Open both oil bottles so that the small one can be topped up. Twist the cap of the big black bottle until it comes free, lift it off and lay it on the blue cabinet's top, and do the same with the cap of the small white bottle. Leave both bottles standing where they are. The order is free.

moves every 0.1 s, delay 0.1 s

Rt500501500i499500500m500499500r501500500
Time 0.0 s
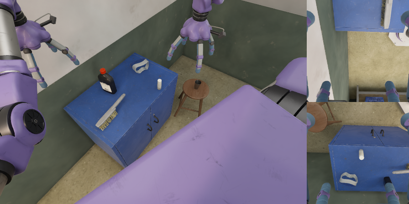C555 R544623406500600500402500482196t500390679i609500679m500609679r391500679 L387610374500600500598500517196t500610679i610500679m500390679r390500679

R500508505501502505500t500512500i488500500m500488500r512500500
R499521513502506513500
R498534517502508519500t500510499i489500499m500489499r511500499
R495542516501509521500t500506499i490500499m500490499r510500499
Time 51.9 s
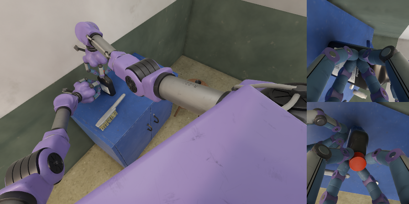C555 R419662417493599510589502545027t500476679i521511676m488522678r478488677 L406684411524544586440437549007t500514677i512502678m504487678r490499677

R500499500500502500500t500496500i504500500m500505500r496500500
R500499500499513501500t500492500i510496501m505511501r490504501
R500499500499526503500t500494500i509491502m509509501r491509502
R500499500498534504500i507491502m509506501r494510502
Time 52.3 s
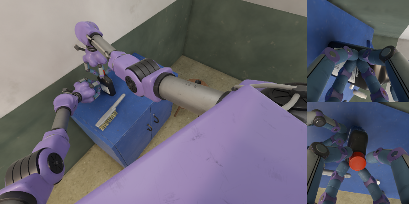C555 R419662417494599510594503533041t500469679i528510677m491530678r471490677 L406684411524544586440437549007t500514677i512502678m504487678r490499677

R500500500498534504500i504493501m507502500
R500500501499522502500m504501500r499504500
Ri501498500
R499500500500501500500
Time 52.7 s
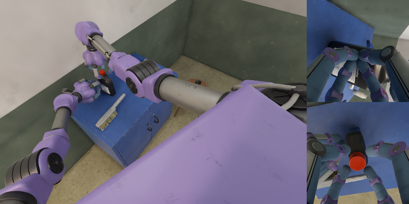C555 R419662417493599510600507495047t500467679i533501679m499533679r467499679 L406684411524544586440437549007t500514677i512502678m504487678r490499677

R500500499
hold
hold
hold
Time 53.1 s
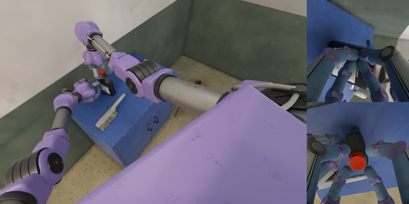C555 R419662417493599510600507495047t500467679i533501679m500534679r467500679 L406684411524544586440437549007t500514677i512502678m504487678r490499677

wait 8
Rt500503500i497499500m500497500r503500500
Rt500507500i494499500m500494500r506500500
Rt500509496i487500494m500487494r513500494
Rt500505500i495500500m500495500r505500500
Rt500503501i498500501m500498501r502500501
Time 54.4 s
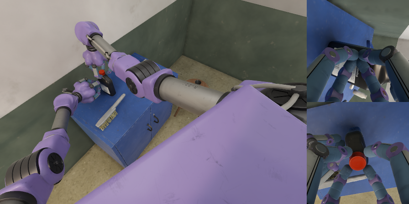C555 R419662417493599510600507495032t500474677i525500676m500526676r474500677 L406684411524544586440437549007t500514677i512502678m504487678r490499677

Rt500504499i494500498m500494498r506501498
Rt500514491i478500487m500478487r522500487
Rt500520486i470500480m500469479r531500479
Rt500519488i473500483m500472482r528500482
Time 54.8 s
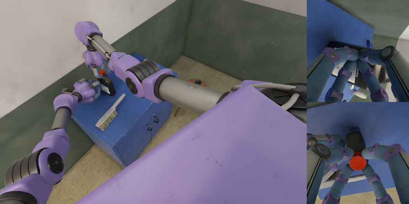C555 R419662417493599510600507495030t500476678i524500677m500525677r475500677 L406684411524544586440437549007t500514677i512502678m504487678r490499677

R500504500t500519488i472500482m500472482r528501482
R500509499t500520488m499471482r529501482
R501515498500499500500t500521487i470500480m499469480r531501480
R501521497500496499500t500522486i469500479m499468478r532501478
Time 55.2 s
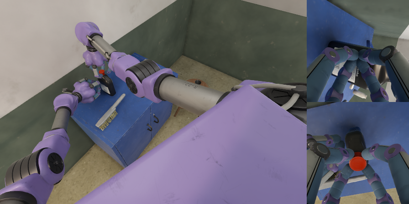C555 R419662418493599511600508495028t500477676i523500676m500524676r476499676 L406684411524544586440437549007t500514677i512502678m504487678r490499677

R502522497500488498500i468500478m500468479r532501479
R502521496500478497500
R503521496500473496500i468499479
R504521495501472496500
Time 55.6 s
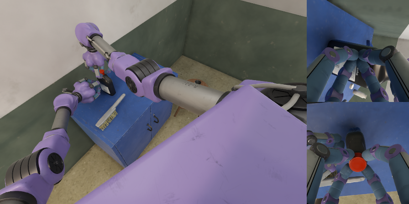C555 R418663418492599511598506517027t500477676i523502675m498523675r476497675 L406684411524544586440437549007t500514677i512502678m504487678r490499677

R505521496500480497500
hold
R504521496499497498500
hold
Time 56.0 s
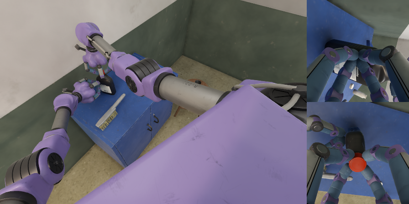C555 R418663418492599511593503538027t500477675i522503675m497523675r476496675 L406684411524544586440437549007t500514677i512502678m504487678r490499677

hold
hold
R505521496500487497500
R505521496501474496500
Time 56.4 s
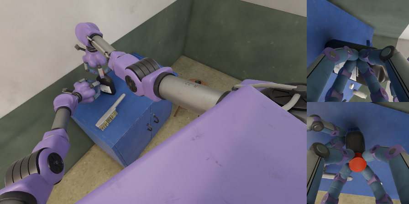C555 R418663418492599511592503540027t500477675i522503675m497523675r476496675 L406684411524544586440437549007t500514677i512502678m504487678r491499677

R505521496501469496500
R504521495501470496500
R504521495501480496500
hold
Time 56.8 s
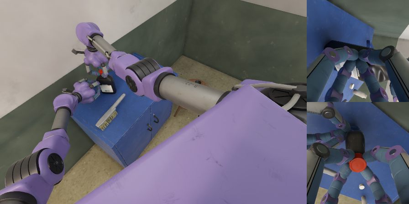C555 R419663418492599511569498572027t500478675i522506675m495524675r476495675 L406684411524544586440437549008t500514677i513501678m505487678r493498676

hold
Lr499501501
hold
hold
